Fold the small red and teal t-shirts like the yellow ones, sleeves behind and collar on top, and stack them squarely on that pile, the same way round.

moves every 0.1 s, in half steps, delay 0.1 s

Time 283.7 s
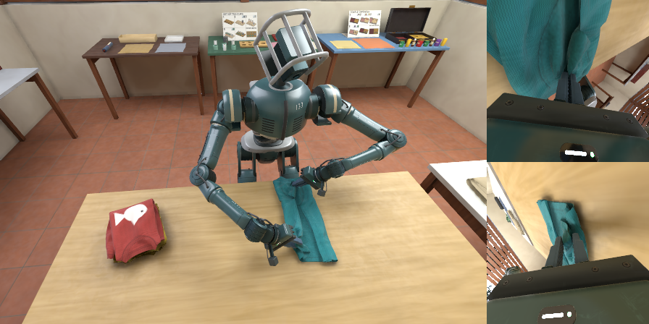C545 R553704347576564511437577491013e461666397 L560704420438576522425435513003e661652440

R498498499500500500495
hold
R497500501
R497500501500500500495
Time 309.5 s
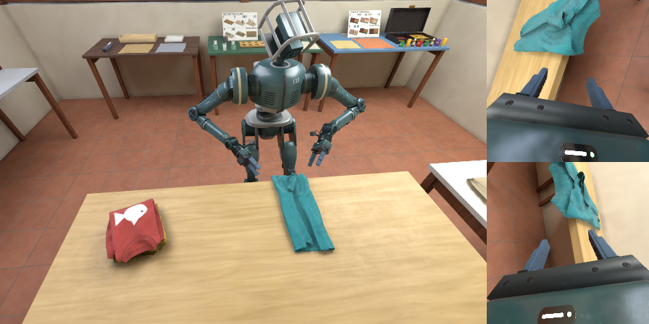C545 R521711448567531433505407463075e431681537 L591705454457552426481575563075e667673549

R507504500491500499500 L501510503481512492500e485510531
R509502501491500499500 L498510503481512492500e483512530
R512502503489500498500 L494510501478506493500e466528537
R515502503489500498500 L491510499476502496500e449540545
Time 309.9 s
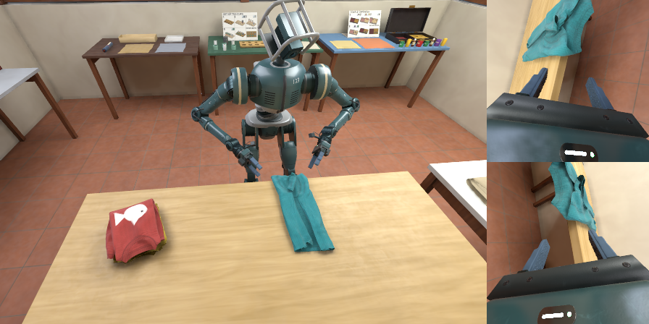C545 R523712448568525431504405470075e436684540 L591707455453542422493586551075e660678559

R516502501489500498500 L487510498476500496500e442542545
R519500500488500500500 L482510498476500496500e440540537
R519500500487500498500 L476508496476500496500e444538528
R519500500488500497500 L473508494476500496500e447534518
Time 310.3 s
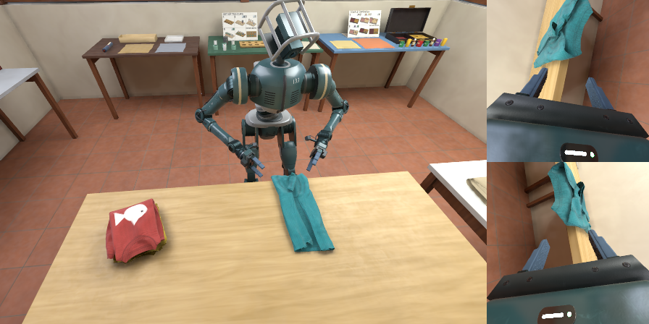C545 R527712449568518429503402479075e441688542 L588709454454528416495594534075e648687567

R520500499489500498500 L468508494476500496500
R520502499488500500500 L466506494475500498500
R520502499488498500500 L463502495475500498500
R517500497491498499500 L468502494479500496500
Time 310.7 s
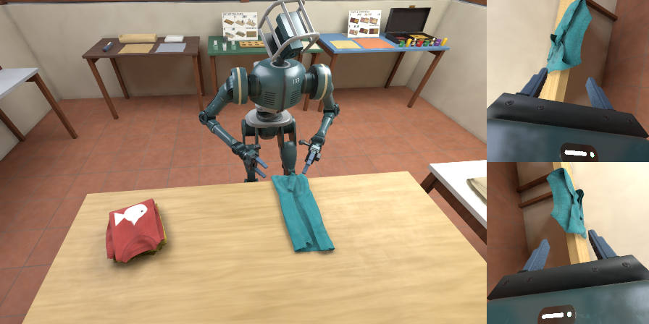C545 R531712449568511427502401487075e444691543 L581711453454515412497598518075e640692568

R511498498494500498500 L482502495489500498500
L496500499
hold
hold
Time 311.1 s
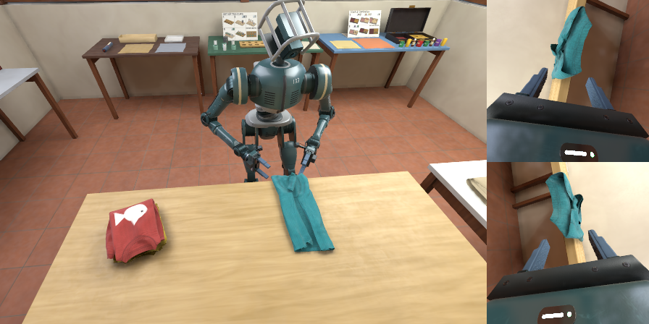C545 R533712448568507427501400492075e446693542 L577711452455507411499600508075e635695568

hold
R500500500500500500511 L500500500500500500511
hold
hold
hold
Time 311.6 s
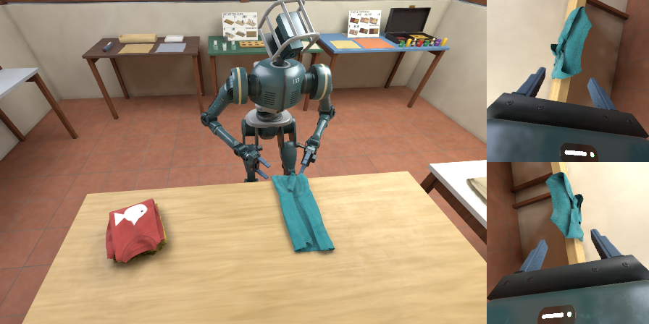C545 R533712448568507427501400492087e446693542 L577711452455507411499600509086e635695568

hold
R503502495 L497500493
R508502488 L493500486
R517502478 L487502472
R527502470 L482504462
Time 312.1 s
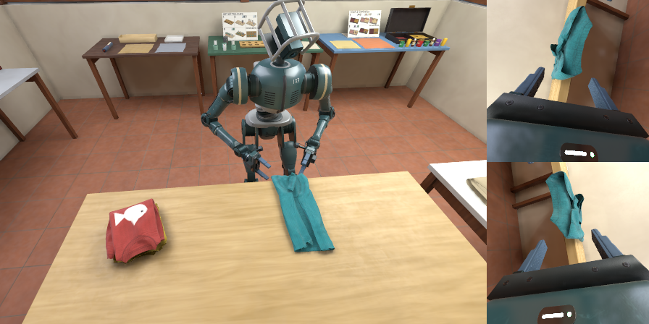C545 R534713447568507427501400492086e447694541 L576711451455507411499600509086e634696567

R530502465 L479502455
R529502464 L478502457
R524502470 L483502465
R519502479 L489502473e485512476
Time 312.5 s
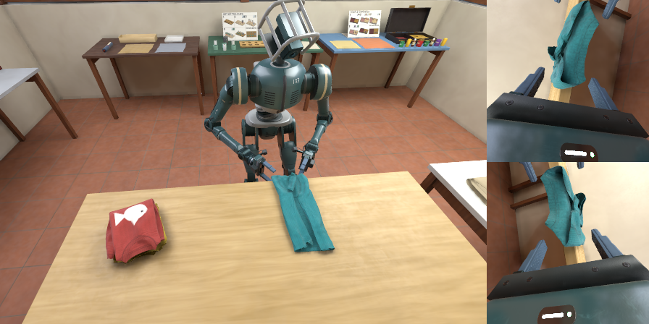C545 R541713439568507427501400492086e454699533 L572712441455507411498600509086e629701557

R509502489 L493502486e490506486
R504500498 Le496502495
L500500500
R500500500500500500490 L502500501500500500491
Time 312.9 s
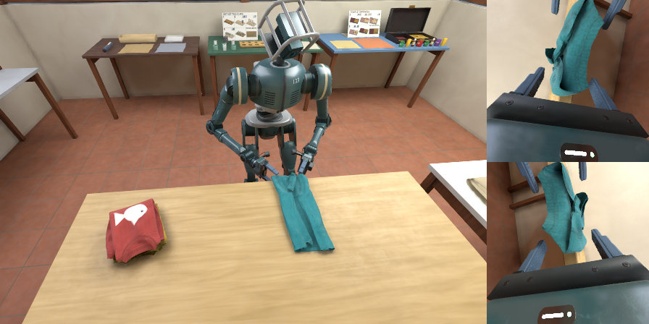C545 R543714437568507427501400492086e455700532 L570712438455507411499600509086e627702555

hold
hold
hold
R500498500500500500490 L500500500500500500490
